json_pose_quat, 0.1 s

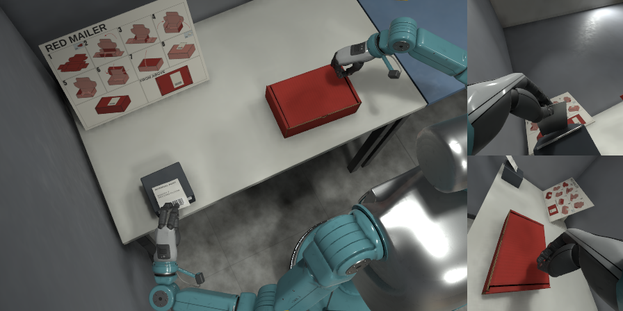R 513 -76 926, 0 0 -100, 56 83 0, 0, tips 14 42 123, 21 52 125, 4 51 125. L 350 519 912, 79 -49 -36, -41 0 -91, 0, tips 15 -40 124, 21 -50 125, 4 -52 125. Base. Camera 22 500 2122, 31 -14 -94, -42 -91 0
{"right": {"position": [0.513, -0.076, 0.926], "rotation": [0.001, 0.295, 0.956, -0.001], "gripper": 0.000, "thumb": [0.014, 0.042, 0.123], "index": [0.021, 0.052, 0.125], "middle": [0.004, 0.051, 0.125]}, "left": {"position": [0.350, 0.519, 0.912], "rotation": [0.220, -0.476, 0.672, -0.523], "gripper": 0.000, "thumb": [0.015, -0.040, 0.124], "index": [0.021, -0.050, 0.125], "middle": [0.004, -0.052, 0.125]}, "base": [0.000, 0.000, 0.000]}

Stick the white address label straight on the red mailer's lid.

{"right": {"thumb": [0.015, 0.045, 0.123], "index": [0.021, 0.050, 0.125]}, "left": {"position": [0.345, 0.518, 0.942], "rotation": [0.221, -0.475, 0.671, -0.525], "thumb": [0.016, -0.046, 0.122], "index": [0.021, -0.043, 0.122], "middle": [0.005, -0.050, 0.124]}}
